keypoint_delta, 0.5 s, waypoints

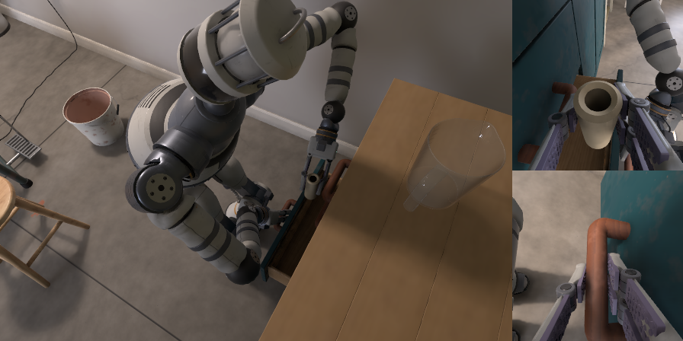R 28 1166 500, 52 78 35, 81 -33 -48, 23. L 112 885 467, -30 56 -77, -93 0 36, 37. Camera 1220, -5 86 51, 100 6 0

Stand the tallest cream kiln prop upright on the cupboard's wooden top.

R502501500488506505514494490 L546390560510500494493500502
